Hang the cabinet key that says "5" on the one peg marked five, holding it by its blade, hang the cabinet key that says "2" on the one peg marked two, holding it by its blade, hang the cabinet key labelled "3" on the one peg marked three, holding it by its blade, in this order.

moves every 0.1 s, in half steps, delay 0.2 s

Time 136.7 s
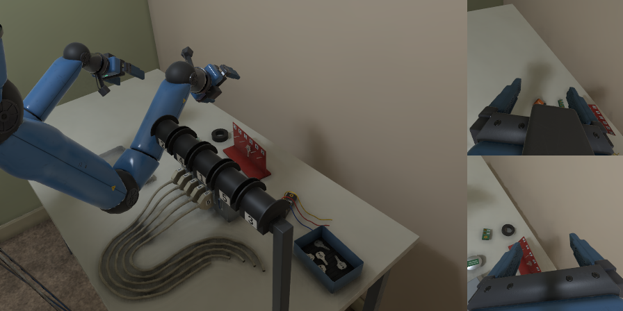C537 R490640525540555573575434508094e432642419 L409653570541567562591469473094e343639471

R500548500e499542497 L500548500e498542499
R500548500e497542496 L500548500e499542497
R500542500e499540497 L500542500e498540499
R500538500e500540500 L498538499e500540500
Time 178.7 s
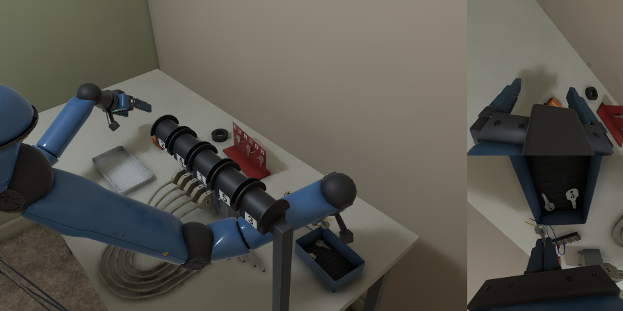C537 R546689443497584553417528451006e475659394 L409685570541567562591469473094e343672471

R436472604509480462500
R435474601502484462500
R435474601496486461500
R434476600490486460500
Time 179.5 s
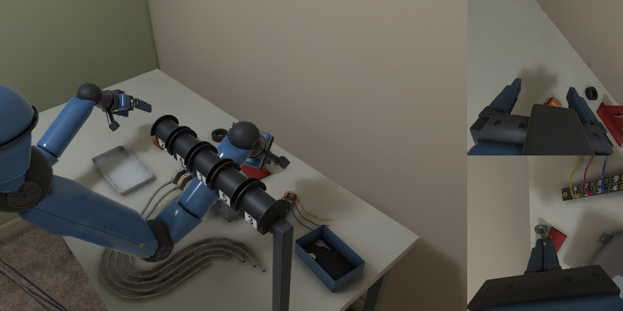C537 R518678489529577557464564432006e449673410 L409685570541567562591469473094e343672471

R428492590468482455500
R426498589464480453500
R426504589461476454500
R423512586458472452500
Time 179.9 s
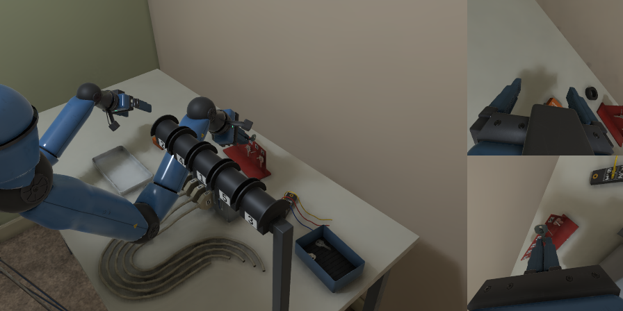C537 R502676509548575544494553415006e439671422 L409685570541567562591469473094e343672471

R426518581456468451500
R436522567462468457500
R450522550473472467500
R468518530484480480500
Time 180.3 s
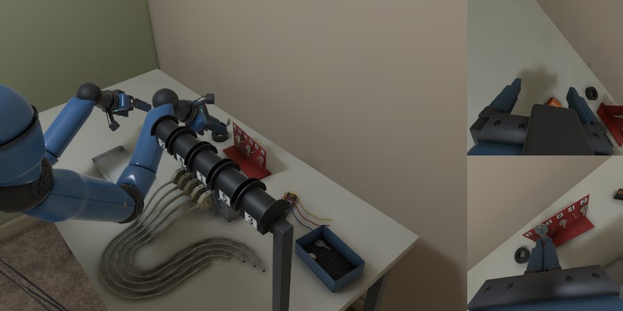C537 R485679528566567534529519406006e427667434 L409685570541567562591469473094e343672471

R482514515491488488500
R492508507497494494500
R497504501499498497500
hold
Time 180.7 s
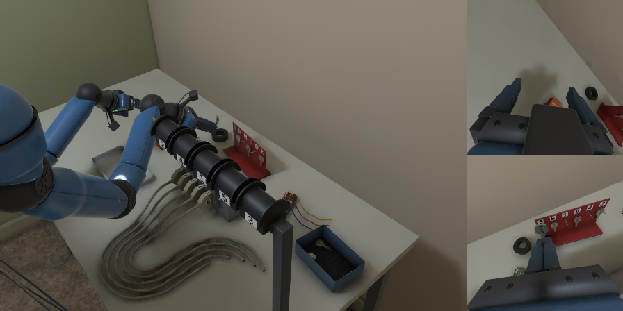C537 R479683534572560536543503410006e422666437 L409685570541567562591469473094e343672471

hold
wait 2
R504526502502500496500
R509554505502502492500
R514568508503502490500
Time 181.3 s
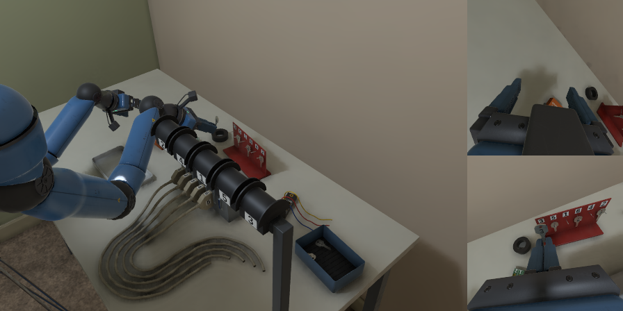C537 R479683534572560536543502410006e422666437 L409685570541567562591469473094e343672471

R517564511503500490500
R518550510502500492500
R518532510503500495500
R516520509
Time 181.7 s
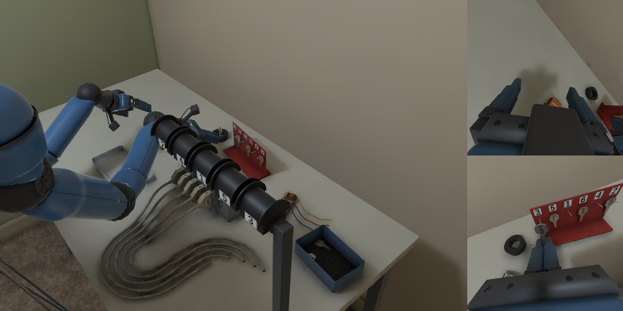C537 R481697536576554536542501409006e422666436 L409685570541567562591469473094e343672471

R514510508501500498500
R511502506
R507500504
R505502503
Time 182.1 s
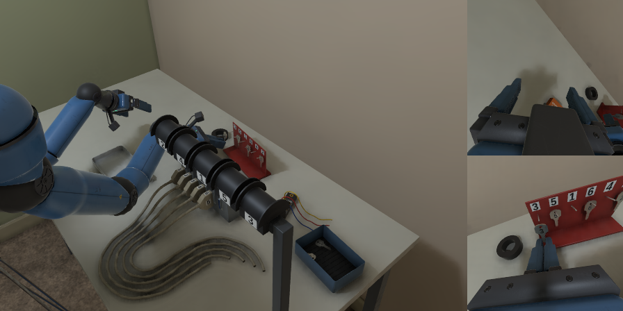C537 R485702538577552536542501409006e423664439 L409685570541567562591469473094e343672471

R505500503
R504500502
R502500501
R502498501
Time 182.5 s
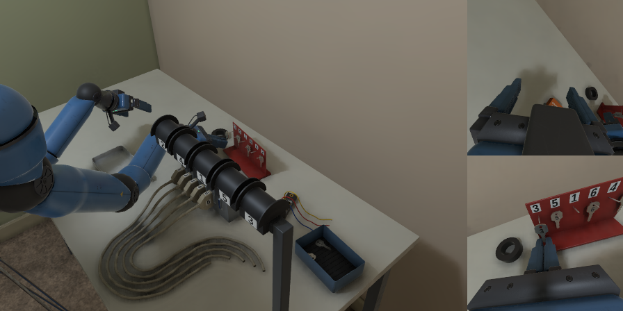C537 R487703539577552536542501409006e424663440 L409685570541567562591469473094e343672471

hold
hold
hold
R500498500
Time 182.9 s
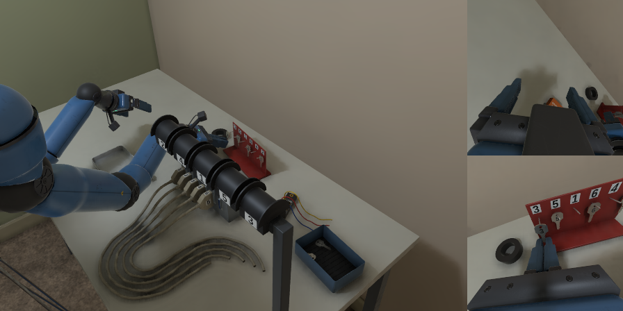C537 R487703539577552536542501409006e424662440 L409685570541567562591469473094e343672471

R500496500
R502496501
R504498502
R505500503
R505500503
R509502505
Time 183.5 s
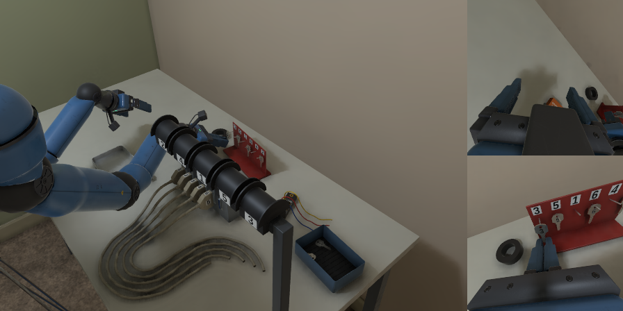C537 R487702540577552536542501409006e425662441 L409685570541567562591469473094e343672471

R512502507
R516500509
R514502508
R509502505
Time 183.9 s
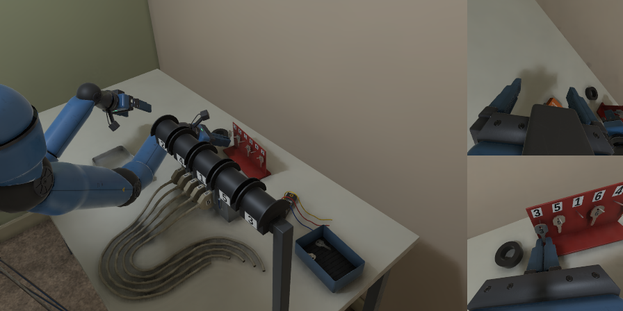C537 R489703541578552536542501409006e426660443 L409685570541567562591469473094e343672471

hold
hold
hold
R498500499500500500514
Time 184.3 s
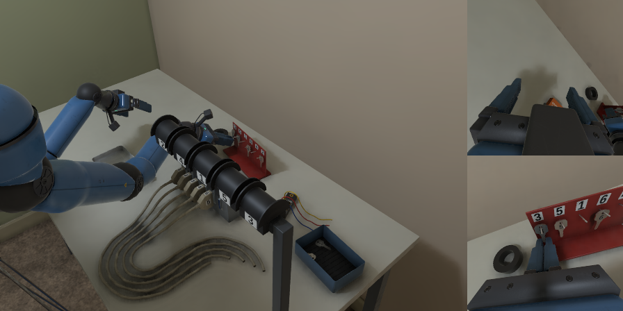C537 R492703542577552536542501409006e427658444 L409685570541567562591469473094e343672471

hold
hold
hold
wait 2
R497494496
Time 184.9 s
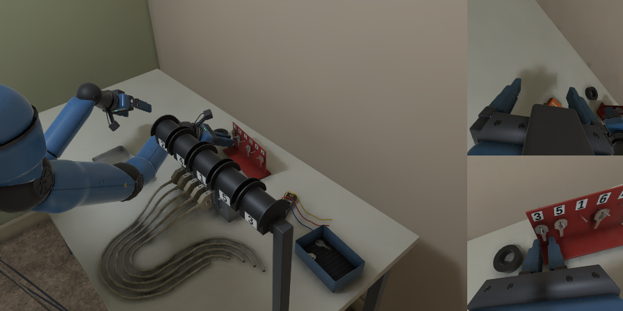C537 R491703542577552536542501409020e427658444 L409685570541567562591469473094e343672471

R489484492
R481472489
R481458489
R481446489
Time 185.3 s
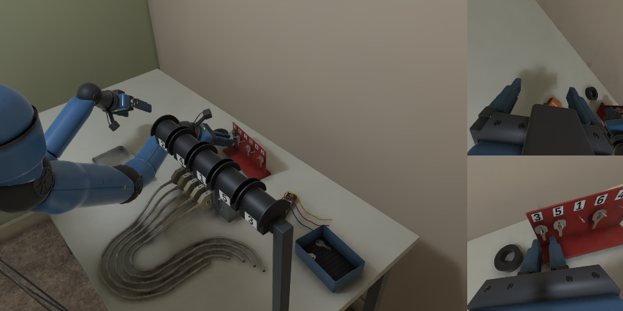C537 R490701541577552536542501409020e426660443 L409685570541567562591469473094e343672471

R482434488
R487444491
R494474494
hold
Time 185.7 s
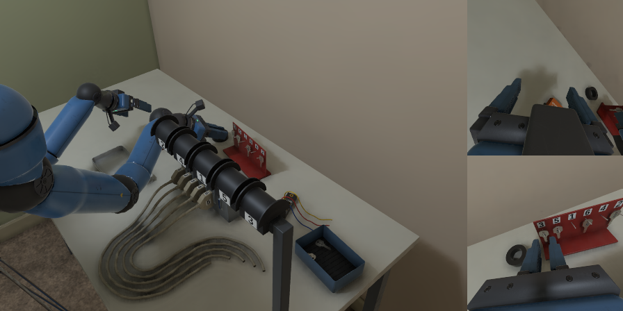C537 R486690539577552537542501409020e424663439 L409685570541567562591469473094e343672471

hold
hold
R479480488
R459460475
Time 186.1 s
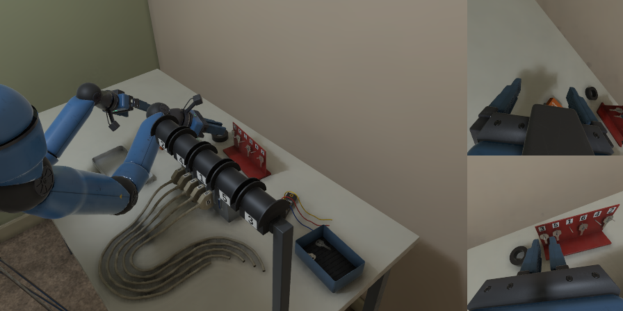C537 R485687538577552536542501409020e423664439 L409685570541567562591469473094e343672471

R450454470
R455458473
R473476483
hold
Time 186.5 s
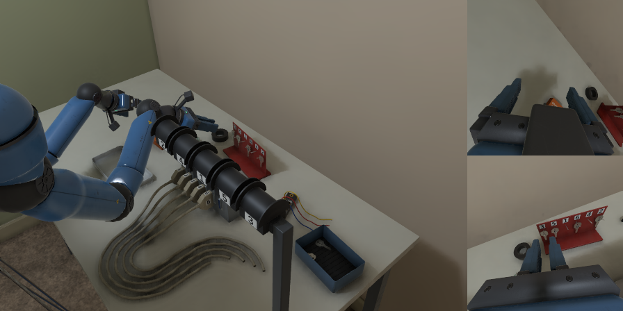C537 R478680534577552537542501409020e420667435 L409685570541567562591469473094e343672471

hold
hold
hold
hold
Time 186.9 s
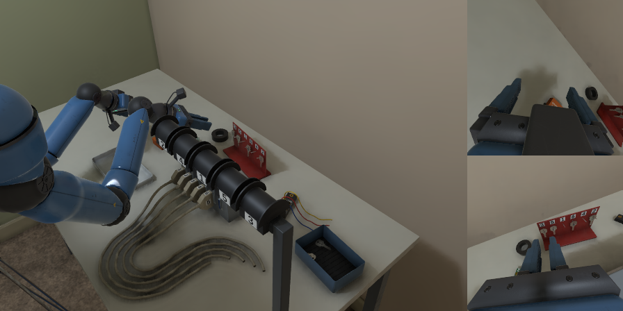C537 R475677532577552536542501409020e418668434 L409685570541567562591469473094e343672471

hold
R500498500
hold
hold
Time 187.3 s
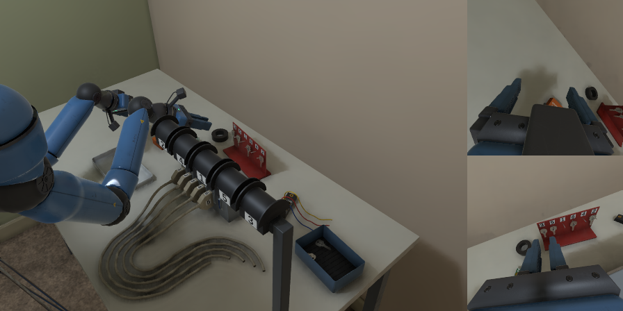C537 R475677532578552536542501409020e418668434 L409685570541567562591469473094e343672471

hold
hold
hold
hold
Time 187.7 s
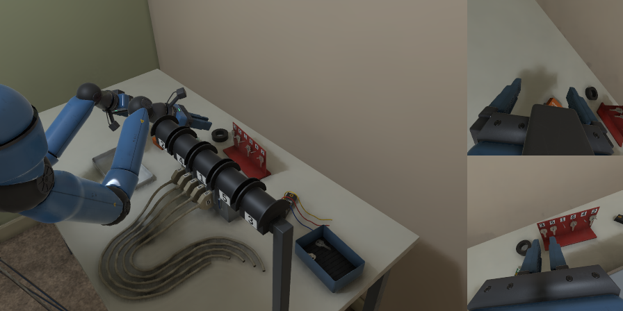C537 R475677532577552536542501409020e418668434 L409685570541567562591469473094e343672471

hold
hold
hold
hold
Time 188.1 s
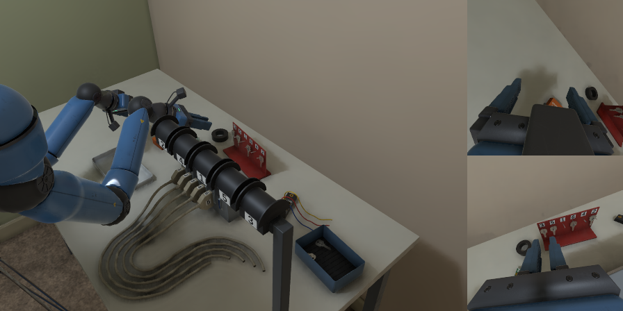C537 R475677532578552536542501409020e418668434 L409685570541567562591469473094e343672471

done
